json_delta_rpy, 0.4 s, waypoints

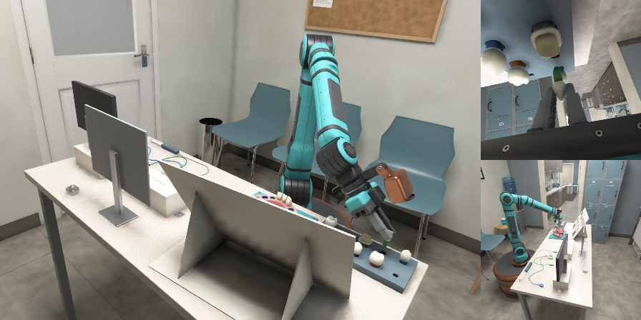R 547 398 81, 14 74 -66, -98 19 0, 15. Base. Camera 1334 379 569, -80 -42 -42, -49 87 7

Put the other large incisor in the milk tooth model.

{"arm": {"position": {"x": -10.4, "y": -77.6, "z": 52.0}, "rotation": {"roll": 0.0, "pitch": 0.0, "yaw": 6.9}, "grip": 0.00}}
